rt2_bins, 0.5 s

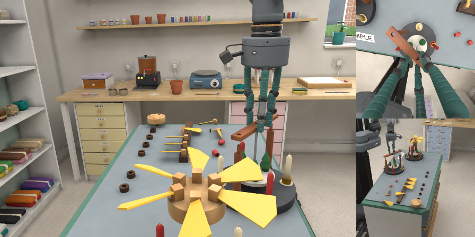R 394 116 1028, 0 0 -100, 99 -11 0, 35. Base. Camera 196 715 1256, 56 -76 -33, -81 -58 -4

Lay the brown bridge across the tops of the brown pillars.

0 128 128 118 128 128 128 255 128 128 128
